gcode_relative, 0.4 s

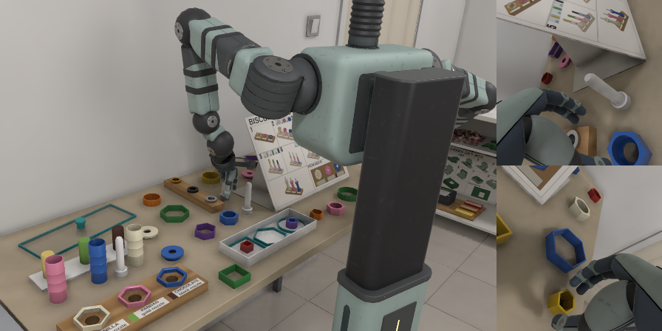R 365 -587 31, 1 0 -100, 100 2 1, 36, tips 13 15 105, 20 63 105, 5 63 105, -9 34 56. L 394 95 92, -1 0 -100, -76 65 1, 55, tips 13 -5 105, 20 -73 105, 5 -73 105, -8 -34 55. Base. Camera -671 754 681, 77 -52 -38, -54 -84 5

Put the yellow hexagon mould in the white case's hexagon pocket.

T1 G91 G1 X-0.1 Y0.6 Z-9.5 A0.0 B0.0 C0.0 S36.3
